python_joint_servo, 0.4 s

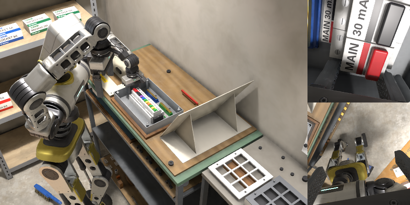R joints 168 28 -122 80 -27 115 -133, 298 -167 533, 0 0 -100, 0 -100 0, 110. L joints 87 102 -109 137 74 -75 -8, 240 365 49, 0 0 -100, -72 -70 0, 51. Torso joints 467. Base. Camera 664 -1083 1281, -16 74 -66, 98 19 -3
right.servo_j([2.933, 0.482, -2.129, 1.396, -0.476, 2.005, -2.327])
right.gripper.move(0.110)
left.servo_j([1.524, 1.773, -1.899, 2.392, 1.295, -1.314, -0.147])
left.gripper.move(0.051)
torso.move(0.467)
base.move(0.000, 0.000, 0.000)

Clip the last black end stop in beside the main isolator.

right.servo_j([2.933, 0.483, -2.129, 1.399, -0.477, 2.003, -2.326])
left.servo_j([1.526, 1.775, -1.895, 2.392, 1.300, -1.319, -0.150])
left.gripper.move(0.061)
